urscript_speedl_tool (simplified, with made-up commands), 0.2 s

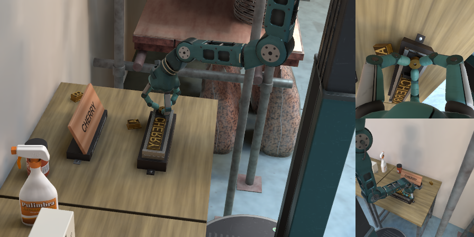R 15 982 1502, 0 100 0, 96 0 -27, 24, tips 0 -20 136, 17 10 136, -18 10 137. Camera 1791, 4 56 83, 100 -6 0

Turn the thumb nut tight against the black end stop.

speedl(in_tool([0.001, 0.001, 0.003, 0.01, -0.01, -0.76]), a=5)
rq_move(206)
set_thumb([0.000, -0.011, 0.000])
set_index([0.012, 0.009, 0.002])
set_middle([-0.008, 0.006, 0.001])
